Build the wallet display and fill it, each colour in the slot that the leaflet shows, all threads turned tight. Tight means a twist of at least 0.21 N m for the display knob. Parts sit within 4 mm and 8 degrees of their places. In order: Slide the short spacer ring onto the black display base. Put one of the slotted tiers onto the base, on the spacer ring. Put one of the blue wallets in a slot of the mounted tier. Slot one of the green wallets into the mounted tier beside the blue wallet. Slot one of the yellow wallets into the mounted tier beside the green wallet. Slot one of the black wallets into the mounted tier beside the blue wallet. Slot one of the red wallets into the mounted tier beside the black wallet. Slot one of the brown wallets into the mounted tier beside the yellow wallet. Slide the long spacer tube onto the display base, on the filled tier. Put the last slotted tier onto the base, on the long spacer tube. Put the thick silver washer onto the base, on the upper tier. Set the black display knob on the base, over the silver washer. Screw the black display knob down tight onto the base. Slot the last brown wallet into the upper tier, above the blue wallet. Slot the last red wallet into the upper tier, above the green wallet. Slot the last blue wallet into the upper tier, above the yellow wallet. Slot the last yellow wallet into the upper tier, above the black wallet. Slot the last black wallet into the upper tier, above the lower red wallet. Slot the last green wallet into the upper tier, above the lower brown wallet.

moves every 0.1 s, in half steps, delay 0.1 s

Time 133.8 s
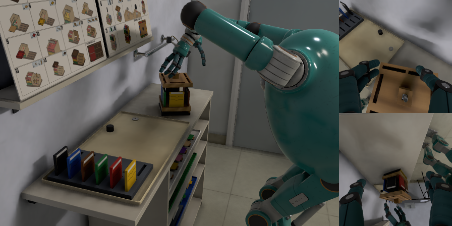C524 R529612665483582445595500470126t500425646i512574647m488574647e609574673 L497607595448581474466508594075t500552646i512461641m488459643e523540540

L431524467518470492500t500490494i500510492m500511489
L437530471518472494500t500490491i500505497m500510495
L442538477514476496500t500490488i500505499m500503499
L446544479510480500500t500489489m500504500
L454550481506484502500t500491493
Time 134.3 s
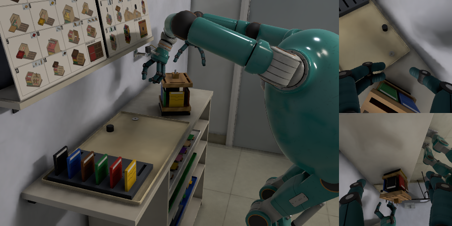C524 R529612665483582445595500470126t500425646i512574647m488574647e609574673 L480616587460588474442497581045t500535634i512474631m488473631e515547531

L460558481500486502500t500493497i500501500
L468562481496488502500t500503504i500502500
L472562481496490502500t500499502i500506498m500506498
L478562480496488500500t500497499i500500501m500500499
L484560478494486496500i500498500m500499500
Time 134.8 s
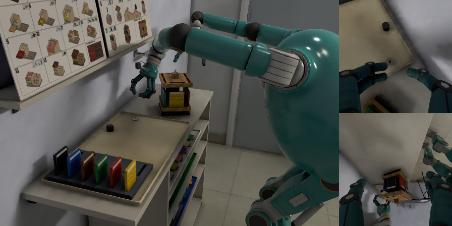C524 R529612665483582445595500470126t500425646i512574647m488574647e609574673 L470632581462587468432497574034t500529632i512478630m488478630e513557531

L488554478496486492500i500497501
L492548480498486488500
L496540482502484486500
L498534484504484484500
L500526488506484486500
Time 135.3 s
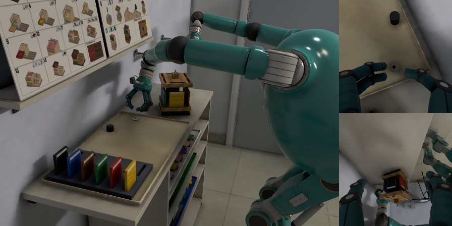C524 R529612665483582445596500470126t500425646i512574647m488574647e609574673 L468645575476590463423505563033t500526630i512476631m488476630e513568534

L500520492508486486500
L500514496508490488500
L500512498506494492500
L500508500504496496500
hold
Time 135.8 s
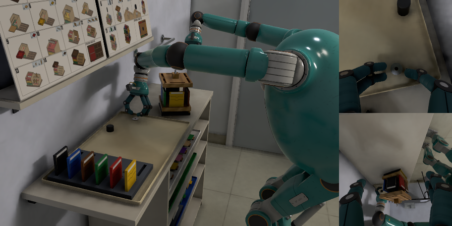C524 R529612665483582445596500470126t500425646i512574647m488574647e609574673 L469650574489594466418510556033t500526630i512476631m488476630e512573533

hold
hold
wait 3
L498514494
L494526490
L496524492
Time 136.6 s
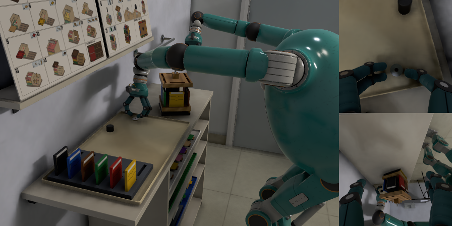C524 R529612665483582445596500470126t500425646i512574647m488574647e609574673 L468652573490594467417510555033t500526630i512476631m488476630e512574532

L498512500
hold
hold
Lt500496501i500504500m500503501
Lt500495501i500505500m500504501
Li500505500m500504501
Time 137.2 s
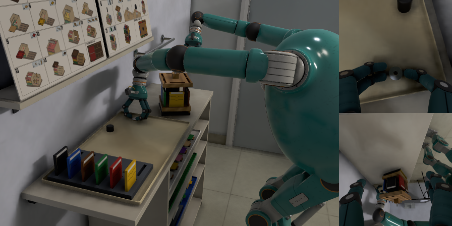C524 R529612665483582445596500470126t500425646i512574647m488574647e609574673 L468654573489594467417510555031t500524629i512476631m488476630e512576532

Li500505500m500504501
Lt500498501i500505500m500504501
Lt500498500i500505500m500504501
Lt500497500i500505500m500504501
Lt500502500i500505500m500500501
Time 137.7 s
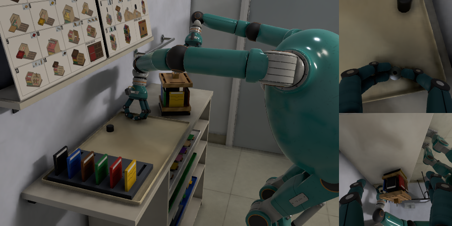C524 R529612665483582445596500470126t500425646i512574647m488574647e609574673 L468654573489594467417510555020t500519629i512484631m488481630e512576532

Li500505500
L500508498i500505500
Li500505500m500499501
Li500505500
Lt500499501i500500499m500500501
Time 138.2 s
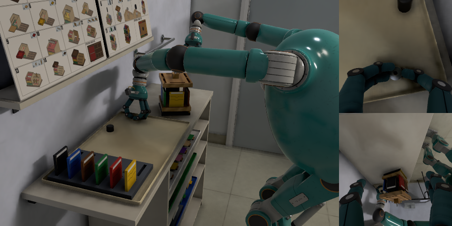C524 R529612665483582445596500470126t500425646i512574647m488574647e609574673 L468654573490594467417510555017t500520629i512491631m488481629e512576532

Lt500496500i500501499m500502501
Lt500494499i500502498m500504500
Lt500494498i500503498
Li500503499m500505499
hold
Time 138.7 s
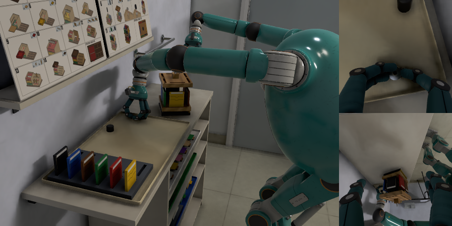C524 R529612665483582445596500470126t500425646i512574647m488574647e609574673 L468654573489594467417510555013t500518629i512495629m488481630e512576532

hold
L500502498
L500496498
L502484498
L504472502498504502500t500496498
L512470512492510510500t500498499i500499501m500505498
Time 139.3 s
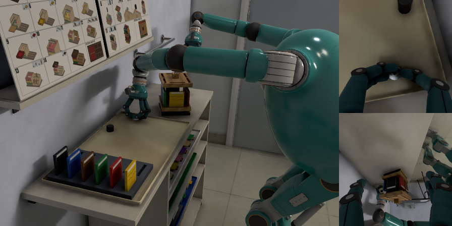C524 R529612665483582445596500470126t500425646i512574647m488574647e609574673 L468652572490594467417510555012t500517629i512497629m488480631e512575532

L518470522486516520500
L523444536490514522500e513450524
L525410545498508518500
L529390543506500508500m500505498
L533386535512494498500t500498499
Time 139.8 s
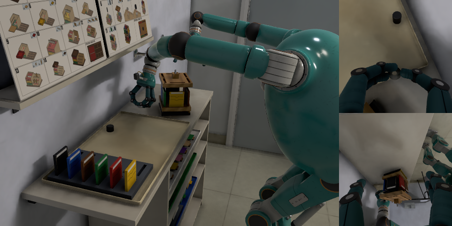C524 R529612665483582445596500470126t500425646i512574647m488574647e609574673 L472638580472589463422502563012t500517629i512496629m488480631e514563536

L543392531514492488500
L555400533514492480500
L571412537510494476500
L583428540506498476500t500497499m500505498
L593454548500502482500
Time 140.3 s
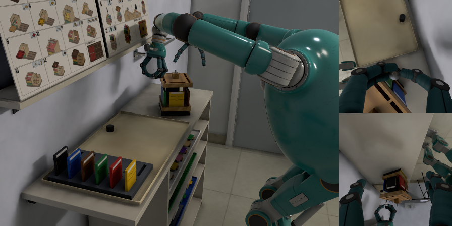C524 R529612665483582445596500470126t500425646i512574647m488574647e609574673 L486610590485595472419504558012t500518630i512496629m488481631e517549535

L595478552494506490500
L579500550490508500500
L553512541492506510500
L528512523496502508500
hold
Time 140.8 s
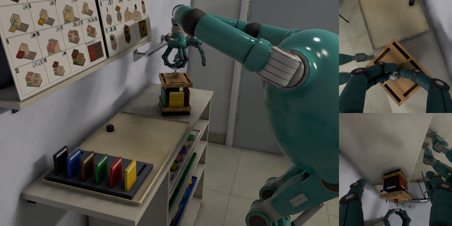C524 R529612665483582445596500470126t500425646i512574647m488574647e609574673 L508604603488594469422511562012t500518630i512496629m488481631e525547547

L498500500500500500500
hold
hold
hold
hold
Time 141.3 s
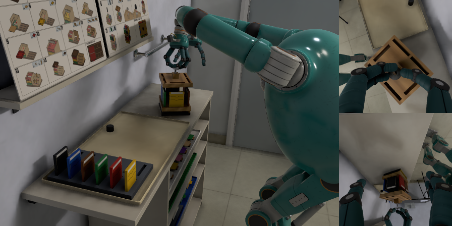C524 R529612665483582445596500470126t500425646i512574647m488574647e609574673 L509605604487594468422510562012t500518630i512496629m488481631e526547548

L502504504492500502500
L502510506484500506500
L502510506488500504500
L500508502496500502500
L500508498
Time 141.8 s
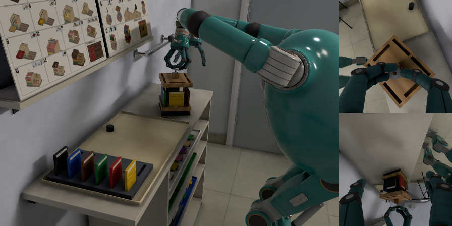C524 R529612665483582445596500470126t500425646i512574647m488574647e609574673 L509606605485591461422513561012t500518630i512496629m488481631e530549554

L500512500
L500520500m500505498
L500526500m500504498
L500528500t500500501i500500501m500502499
L500526500t500501501i500498502m500499501
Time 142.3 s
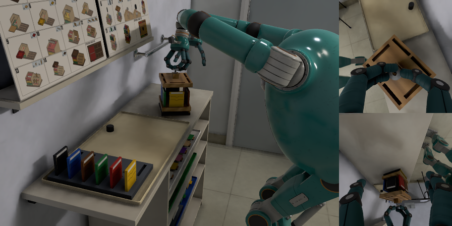C524 R529611665483582445596500470126t500425646i512574647m488574647e609574673 L509607604484591462422512561011t500517629i512497626m488481630e530550554

L500522500t500502500i500496503m500498501
Lt500504500i500495502m500496501
Lt500506501i500495501m500495500
Lt500511503i500486501m500493500
Lt500511503i500482501m500497500
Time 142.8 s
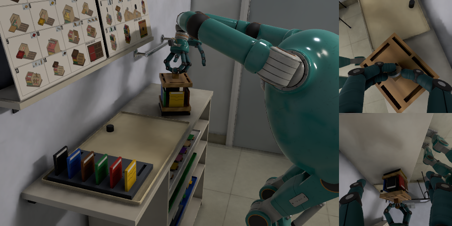C524 R529611665483582445596500470126t500425646i512574647m488574647e609574673 L509610604484591461422512561018t500520628i512492629m488477631e529551554

Lt500511503i500486501m500501500
Li500493501m500502500
L498498502t500503501i500498501
L500476504t500496499
L504460506t500494499
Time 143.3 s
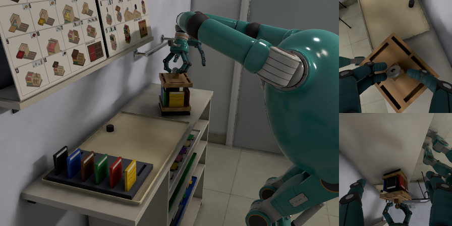C524 R529612665483582445596500470126t500425646i512574647m488574647e609574673 L509610605485591461422513561037t500530630i512476631m488476630e529551554

L504458506
L502466504e516476508
L500482502
hold
hold
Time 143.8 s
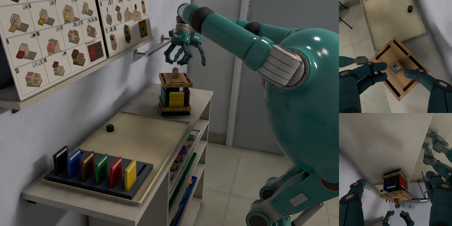C524 R529611665483582445595500470126t500425646i512574647m488574647e609574673 L510601606485591461422513561032t500525629i512476631m488477630e533546555

hold
Lt500501501i500499501m500499501
Lt500508508i500491509m500491509
Lt500525516i500474516m500473516
Lt500541515i500460514m500460514
Lt500539507i500466507m500465507
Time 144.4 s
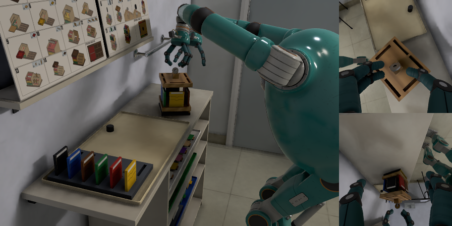C524 R529612665483582445596500470126t500425646i512574647m488574647e609574673 L510601606485591461422513561053t500535639i512464641m488465641e533547555

Lm500480501
Lt500511498i500489499m500489499
Li500494499
hold
L496502498t500493500i500506500m500507500
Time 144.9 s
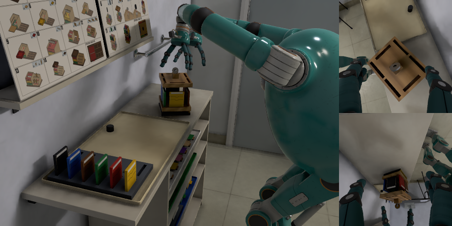C524 R529612665483582445596500470126t500425646i512574647m488574647e609574673 L510601606485591461422513561126t500575646i512427647m488427647e532547555

L484506490500504498500t500488500i500512500m500512500
L472512481500508498500t500489499m500510499
L465516475502510496500t500491499i500509499m500510499
L463520469502512494500t500493499i500510499m500511499
L461524463502514492500t500494500i500510499m500512500
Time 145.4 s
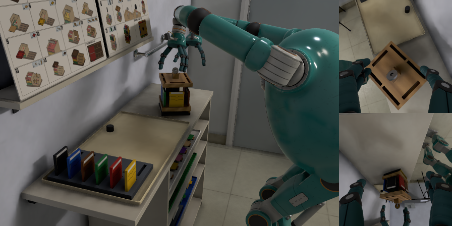C524 R529612665483582445595500470126t500425646i512574647m488574647e609574673 L504604602484591463425514565105t500562645i512439647m488440647e529547551

L459526459502516492500t500494500i500511500m500512500
L457528455504516492500t500494500i500512500m500513500
L457528453504518492500t500492500i500513500m500512500
L457530453506520494500t500492500i500512500m500512500
L457530453506520496500t500491500i500512500m500512500
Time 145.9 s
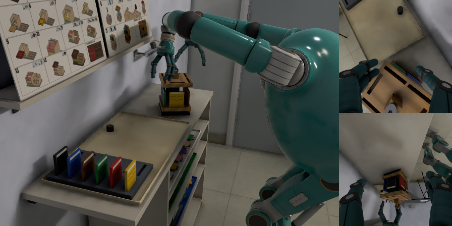C524 R529612665483582445595500470126t500425646i512574647m488574647e609574673 L493611591486594467437517576077t500552645i512457646m488459646e518549538

L457530453508522498500t500491500i500511500m500506500
L457528453508524500500t500491500i500505500m500505500
L455526455508526502500t500488500i500505500m500504500
L455528455508526504500t500488500i500503500
L453528453508526506500t500498500i500504500m500503500e485504436
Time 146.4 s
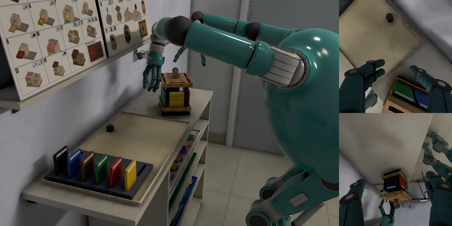C524 R529612665483582445595500470126t500425646i512574647m488574647e609574673 L481619578481596478456512589050t500537645i512470647m488470647e511551521

L449530451508528508500t500499500i500501500m500501500e487504438
L447532451508528508500t500498500i500501500m500501500
L445534449506528508500t500493499i500503499m500503499
L443538447506528510500t500499500i500499500m500499500
L445540447506526510500t500499500m500499500
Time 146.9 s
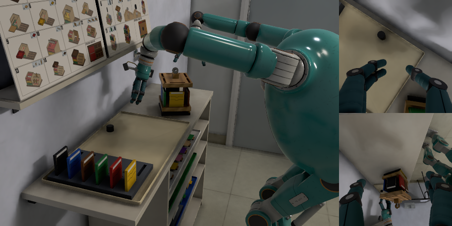C524 R529611665483582445596500470126t500425646i512574647m488574647e609574673 L467628565471595490480504598040t500530645i512473646m488473646e507553503

L445540447504522510500
L449538451502520510500
L453534455502516508500
L463530463500512506500
L475526473500508506500
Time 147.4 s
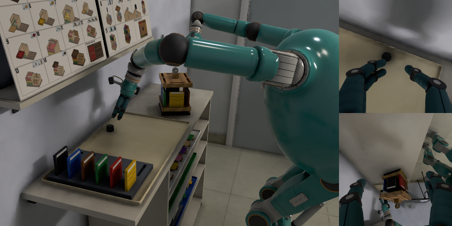C524 R529612665483582445595500470126t500425646i512574647m488574647e609574673 L453639551462592500500500600040t500529645i512472646m488472646e507559489

L484518484e500504494
L492508494e500500500
Le500498502
hold
hold
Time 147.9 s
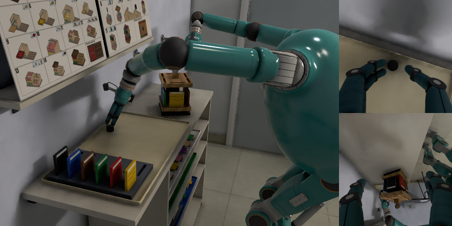C524 R529612665483582445596500470126t500425646i512574647m488574647e609574673 L449643547459591502504500600040t500529645i512472646m488472646e507560488

hold
hold
hold
L498516494
L496530490
L496536492
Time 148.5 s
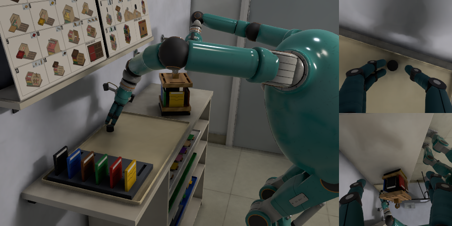C524 R529612665483582445596500470126t500425646i512574647m488574647e609574673 L449644547459591501504500600040t500529645i512472646m488472646e507561487

L496532498t500496500i500504500m500504500
L496522500i500505500
L498510500t500496500
Lt500496500i500505500m500504501
L500510502t500496500i500505500
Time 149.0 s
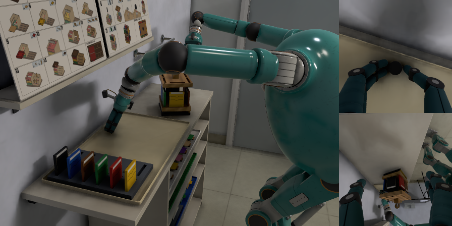C524 R529611665483582445596500470126t500425646i512574647m488574647e609574673 L448649546459591501503500600033t500525645i512476646m488475646e506564488

L500510502t500496500i500505500
L500510502502502500500t500496500i500505500m500504501
Lt500501500i500501500
Lt500501500i500499500
L500508502m500505500
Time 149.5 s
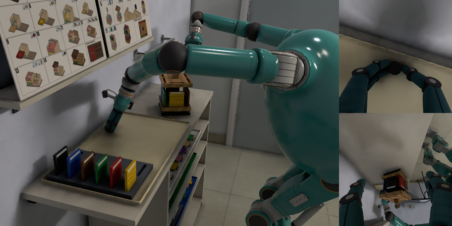C524 R529612665483582445596500470126t500425646i512574647m488574647e609574673 L448649546459591501504501600026t500521646i512480647m488476646e506564488

L500504504
L500490504
L504472508502498498500m500504500
L522450522504488496500i500501500m500504500
L543440541504478492500m500504500
